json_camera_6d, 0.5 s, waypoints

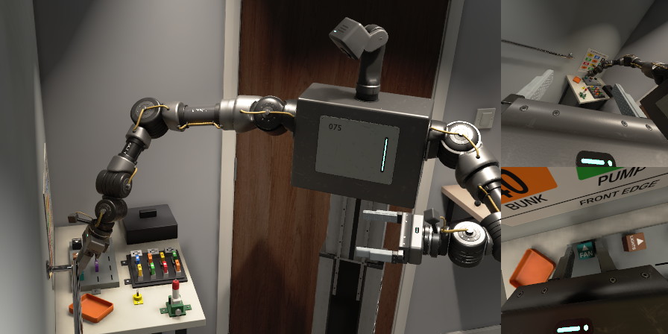R -515 298 1860, -52 83 21, -28 -40 87, 40. L 246 142 1334, -96 -9 26, 26 -58 78, 110. Base. Camera 1108, 5 -91 -40
{"right": {"position": [-0.515, 0.298, 1.860], "rotation": [-0.806, -0.395, -0.440, -0.280, -0.401, 0.872], "gripper": 0.040}, "left": {"position": [0.246, 0.142, 1.334], "rotation": [-0.082, -0.813, -0.576, 0.260, -0.576, 0.775], "gripper": 0.110}, "base": [0.000, 0.000, 0.000]}

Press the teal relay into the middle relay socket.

{"right": {"position": [-0.517, 0.317, 1.869], "rotation": [-0.804, -0.399, -0.442, -0.280, -0.402, 0.872], "gripper": 0.040}, "left": {"position": [0.246, 0.142, 1.334], "rotation": [-0.082, -0.813, -0.576, 0.260, -0.576, 0.775], "gripper": 0.110}, "base": [-0.001, 0.000, 0.001]}
